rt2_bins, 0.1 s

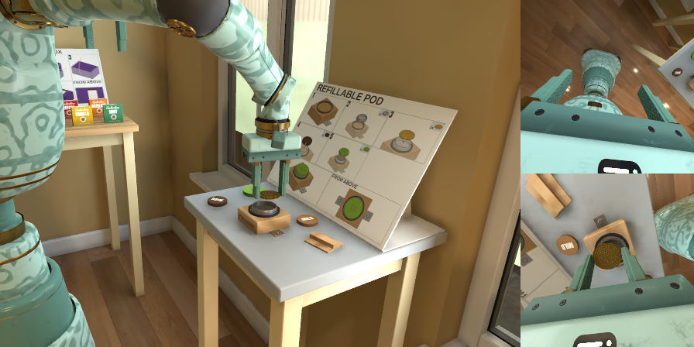R 287 -545 78, 0 0 -100, -77 64 0, 46. L 348 -6 339, 0 0 -100, 0 -100 0, 110. Base. Camera -412 -922 403, 82 47 -34, 51 -86 3

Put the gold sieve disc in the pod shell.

0 128 129 126 128 128 128 159 128 128 128 128 128 128 0 128 128 128
